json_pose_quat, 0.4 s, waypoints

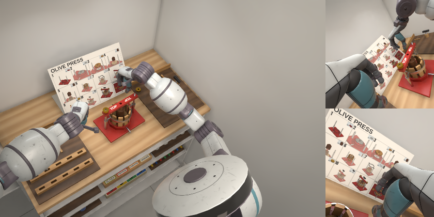R 787 -303 169, 2 1 -100, 100 -10 2, 39, tips 22 28 153, 34 88 155, 9 87 154. L 654 15 258, 15 -10 -98, -81 56 -17, 35, tips 21 -30 154, 34 -85 155, 9 -86 154. Base. Camera -51 316 1430, 39 -45 -80, -60 -79 15
{"right": {"position": [0.787, -0.303, 0.169], "rotation": [0.001, 0.741, 0.672, 0.012], "gripper": 0.039, "thumb": [0.022, 0.028, 0.153], "index": [0.034, 0.088, 0.155], "middle": [0.009, 0.087, 0.154]}, "left": {"position": [0.654, 0.015, 0.258], "rotation": [0.042, -0.462, 0.883, -0.077], "gripper": 0.035, "thumb": [0.021, -0.030, 0.154], "index": [0.034, -0.085, 0.155], "middle": [0.009, -0.086, 0.154]}, "base": [0.000, 0.000, 0.000]}

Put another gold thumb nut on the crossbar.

{"right": {"position": [0.821, -0.432, 0.064], "rotation": [0.005, 0.860, 0.510, 0.026], "thumb": [0.021, 0.028, 0.153], "index": [0.034, 0.087, 0.155], "middle": [0.009, 0.088, 0.154]}, "left": {"position": [0.654, 0.015, 0.259], "gripper": 0.036}}
